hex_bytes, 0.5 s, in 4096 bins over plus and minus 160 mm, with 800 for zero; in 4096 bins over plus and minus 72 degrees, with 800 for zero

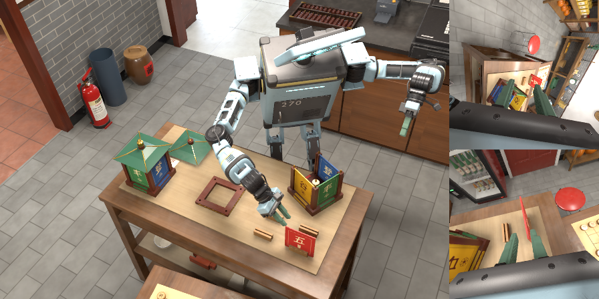R 107 1422 979, 56 77 -31, -50 1 -87, 26. L 592 1263 1248, -36 71 -61, -36 -71 -61, 40. Base. Camera 1609, -6 72 69, 100 9 0

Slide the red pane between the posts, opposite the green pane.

7FD81A8408038007FBC39800800800800800800A36800800800
